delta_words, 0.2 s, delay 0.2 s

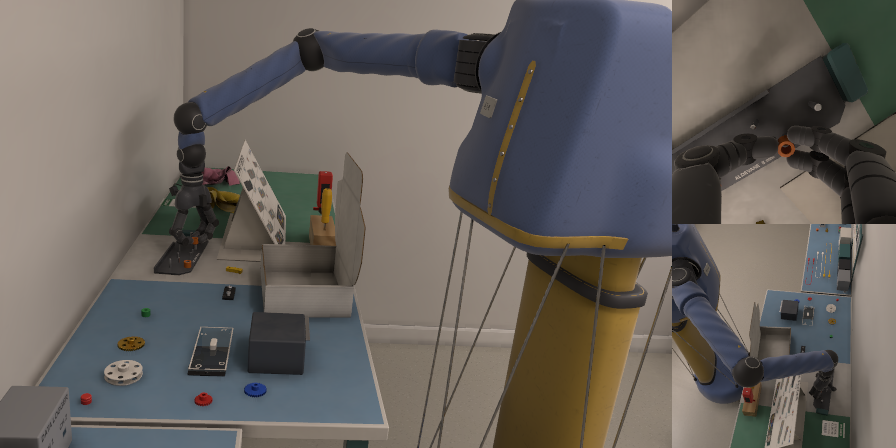R -359 638 1637, 3 100 3, 58 -4 81, 9, tips 0 -18 158, 15 13 161, -15 14 160. Camera 666, 3 32 95, 100 -8 0

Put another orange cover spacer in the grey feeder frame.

R down 3 close 9t500502499i500499500m500496498
